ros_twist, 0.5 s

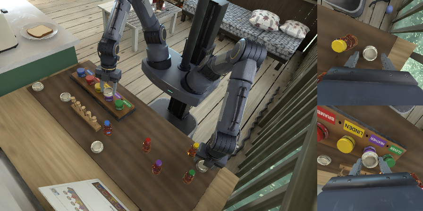R 497 -106 883, 18 10 -98, -51 86 0, 50. L 438 456 832, -12 -3 -99, -27 96 0, 68. Base. Camera 888 457 1577, -55 -35 -75, -66 74 13

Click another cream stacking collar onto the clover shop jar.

right_twist: {linear: {x: -0.002, y: -0.001, z: -0.045}, angular: {x: 0.00, y: 0.00, z: 0.00}}
right_gripper: {position: 0.038}
left_twist: {linear: {x: 0.000, y: 0.000, z: -0.038}, angular: {x: 0.00, y: 0.00, z: 0.00}}
left_gripper: {position: 0.038}
cmd_vel: {linear: {x: 0.000, y: 0.000}, angular: {z: 0.000}}
